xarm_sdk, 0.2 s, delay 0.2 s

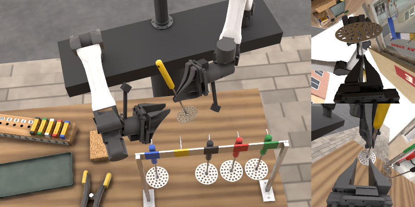R 454 -122 197, -8 95 -30, 91 19 36, 32. L 454 -81 230, 21 -97 9, 91 23 36, 4. Camera 1116 -247 1228, -55 8 -83, 26 96 -8
right.set_servo_cartesian([453.9, -122.3, 197.1, 129.8, -62.1, 148.2])
right.set_gripper_position(362)
left.set_servo_cartesian([453.9, -81.0, 230.3, 75.4, 68.4, -1.4])
left.set_gripper_position(45)

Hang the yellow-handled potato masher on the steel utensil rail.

right.set_servo_cartesian([427.2, -158.9, 207.1, 132.9, -65.8, 141.8])
left.set_servo_cartesian([494.1, -86.8, 224.8, 57.4, 73.3, -7.4])
left.set_gripper_position(0)
